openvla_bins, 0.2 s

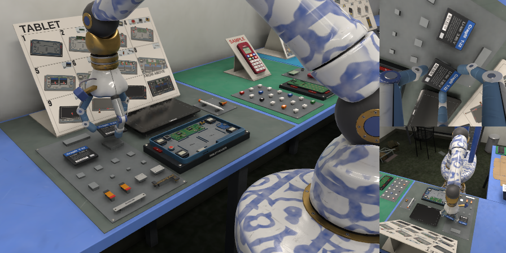R -189 1 833, -2 90 44, -59 -37 72, 64, tips 0 -40 143, 35 20 143, -35 20 143. Base. Camera 419, -1 -89 -45

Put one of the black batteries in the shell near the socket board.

162 126 129 124 125 122 89 128 128 128 128 128 128 128 128 128 128 128 128
